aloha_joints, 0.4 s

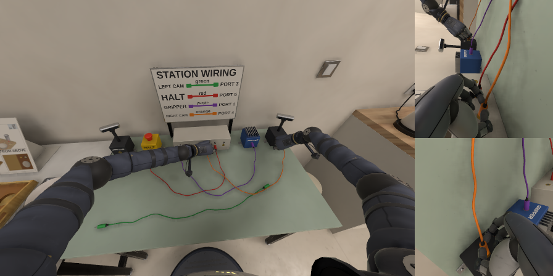R joints 49 51 -54 51 95 -48 -132, 652 -492 40, 66 -33 -67, -4 88 -47, 3, tips 18 33 107, 19 58 107, 7 45 63, -11 43 57, -22 42 51. L joints 66 17 -102 69 26 -7 -2, 645 -47 39, 69 -11 -71, 3 99 -12, 3, tips 17 -34 107, 19 -58 108, 7 -45 63, -10 -43 57, -22 -41 52. Torso joints 749. Base. Camera 129 -6 662, 70 -6 -71, -8 -100 0
[1.144, 0.298, -1.775, 1.199, 0.450, -0.119, -0.043, 0.03, 0.017, -0.034, 0.107, 0.019, -0.058, 0.108, 0.007, -0.045, 0.063, -0.010, -0.043, 0.057, -0.022, -0.041, 0.052, 0.849, 0.884, -0.948, 0.888, 1.650, -0.843, -2.310, 0.03, 0.018, 0.033, 0.107, 0.019, 0.058, 0.107, 0.007, 0.045, 0.063, -0.011, 0.043, 0.057, -0.022, 0.042, 0.051, 0.749, 0.000, 0.000, 0.000]

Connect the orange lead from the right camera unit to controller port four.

[1.164, 0.273, -1.809, 1.136, 0.473, -0.074, -0.036, 0.00, 0.020, -0.058, 0.091, 0.023, -0.037, 0.093, 0.007, -0.045, 0.063, -0.010, -0.042, 0.056, -0.022, -0.042, 0.051, 0.882, 0.834, -0.945, 0.803, 1.649, -0.861, -2.350, 0.00, 0.020, 0.056, 0.092, 0.023, 0.036, 0.092, 0.007, 0.044, 0.063, -0.010, 0.044, 0.056, -0.021, 0.042, 0.051, 0.749, 0.000, 0.000, -0.001]
